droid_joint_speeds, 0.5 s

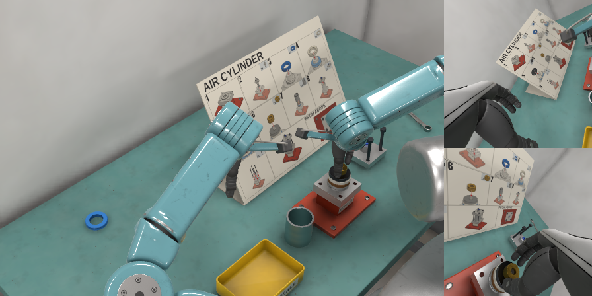R joints 143 13 -112 105 97 -98 137, 516 -100 126, 0 0 -100, 57 -82 0, 33, tips 15 23 124, 24 71 125, 6 71 125. L joints 129 52 -77 113 88 -87 47, 526 191 231, 0 0 -100, -96 27 0, 63, tips 15 -8 125, 21 -86 126, 4 -86 126. Torso joints 152. Base. Camera -159 617 1005, 64 -40 -66, -52 -85 0

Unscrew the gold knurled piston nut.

[-0.07, -0.33, -0.24, -0.76, 0.74, -0.33, 0.83, 0.74, -0.001, 0.003, 0.000, 0.000, -0.012, 0.000, 0.000, -0.013, 0.000, 0.00, 0.00, 0.00, 0.00, 0.00, 0.00, 0.00, 0.34, 0.000, 0.000, 0.000, 0.000, 0.000, 0.000, 0.000, 0.000, 0.000, -0.001, 0.000, 0.000, 0.000]
